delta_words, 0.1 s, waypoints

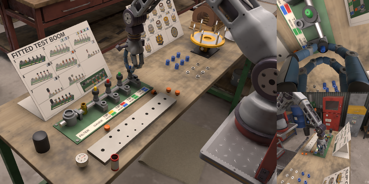R -1 679 1081, 0 100 0, -54 0 84, 22, tips 19 -19 146, 18 19 146, -18 5 141, -18 -5 141. Base. Camera 1576, 2 61 79, 100 -3 0

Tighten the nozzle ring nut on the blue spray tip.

R right 2 near 8 cw 30 close 15t500530485i500458475m500473483r500526483 B500500500
